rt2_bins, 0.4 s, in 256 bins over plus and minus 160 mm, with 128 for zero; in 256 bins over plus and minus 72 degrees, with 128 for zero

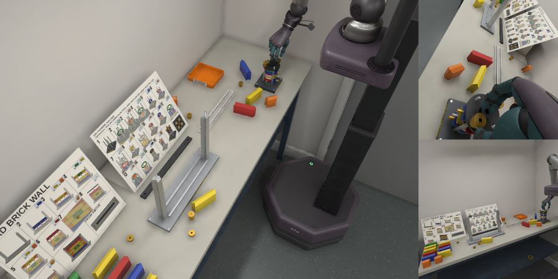R 387 -124 166, 2 0 -100, 27 96 1, 30, tips 15 24 124, 24 69 125, 7 69 125, -10 40 66, -21 39 59. Base. Camera -60 1315 1258, 33 -56 -76, -86 -51 0

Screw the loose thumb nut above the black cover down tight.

0 129 128 122 128 128 158 175 128 128 128 128 128 128 128 128 128 128 128 128 128 128 128 128 128 128
